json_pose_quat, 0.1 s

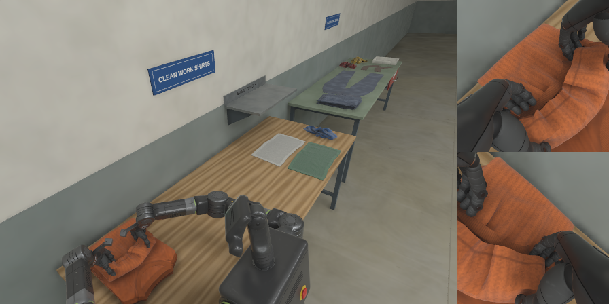R 633 64 99, -15 0 -99, 99 -3 -15, 60, tips 15 9 124, 21 84 126, 4 85 125, -13 85 122, -27 87 109. L 639 219 101, -25 -18 -95, -88 45 14, 61, tips 15 -9 124, 21 -85 125, 4 -84 125, -13 -85 122, -28 -87 109. Base. Camera -178 440 1045, 52 -67 -53, -81 -58 -5
{"right": {"position": [0.633, 0.064, 0.099], "rotation": [0.056, -0.715, -0.695, 0.054], "gripper": 0.060, "thumb": [0.015, 0.009, 0.124], "index": [0.021, 0.084, 0.126], "middle": [0.004, 0.085, 0.125], "ring": [-0.013, 0.085, 0.122], "little": [-0.027, 0.087, 0.109]}, "left": {"position": [0.639, 0.219, 0.101], "rotation": [0.155, 0.526, -0.836, 0.012], "gripper": 0.061, "thumb": [0.015, -0.009, 0.124], "index": [0.021, -0.085, 0.125], "middle": [0.004, -0.084, 0.125], "ring": [-0.013, -0.085, 0.122], "little": [-0.028, -0.087, 0.109]}, "base": [0.000, 0.000, 0.000]}

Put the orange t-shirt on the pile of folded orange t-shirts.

{"right": {"position": [0.632, 0.065, 0.099], "rotation": [0.055, -0.714, -0.696, 0.054], "thumb": [0.015, 0.009, 0.125], "index": [0.021, 0.085, 0.126], "ring": [-0.012, 0.085, 0.122]}, "left": {"position": [0.638, 0.219, 0.100], "thumb": [0.015, -0.008, 0.125], "ring": [-0.013, -0.084, 0.122]}}
